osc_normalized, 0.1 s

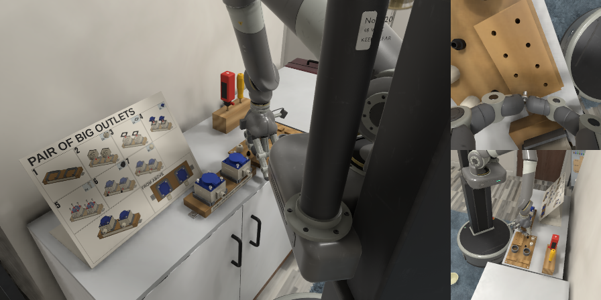R 515 146 34, 0 0 -100, -96 -30 0, 1, tips 0 -14 158, 30 124 157, 0 10 160, -30 124 157. Base. Camera -335 336 674, 81 -8 -58, -10 -99 -1

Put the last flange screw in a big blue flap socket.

[-0.032, 0.048, 0.126, 0.000, 0.000, 0.000, 1.00, 0.000, 0.000, 0.000, 0.000, 0.000, 0.000, 0.000, 0.000, 0.000, 0.000, -0.008, 0.002, 0.000, 0.000, 0.000]
